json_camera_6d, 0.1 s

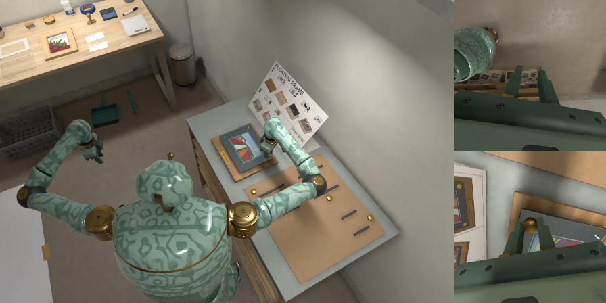R 199 12 1343, 2 56 83, -59 68 -44, 24. L -583 30 1280, 3 54 84, -20 -82 53, 28. Base. Camera 1201, -2 -54 -84
{"right": {"position": [0.199, 0.012, 1.343], "rotation": [0.809, 0.481, -0.339, -0.588, 0.678, -0.442], "gripper": 0.024}, "left": {"position": [-0.583, 0.030, 1.280], "rotation": [-0.980, 0.182, -0.080, -0.196, -0.824, 0.532], "gripper": 0.028}, "base": [0.000, 0.000, 0.000]}

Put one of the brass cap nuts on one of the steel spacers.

{"right": {"position": [0.199, 0.011, 1.344], "rotation": [0.584, 0.671, -0.457, -0.812, 0.492, -0.315], "gripper": 0.000}, "left": {"position": [-0.583, 0.030, 1.281], "rotation": [-0.980, 0.182, -0.080, -0.196, -0.824, 0.532], "gripper": 0.028}, "base": [0.000, 0.000, 0.000]}
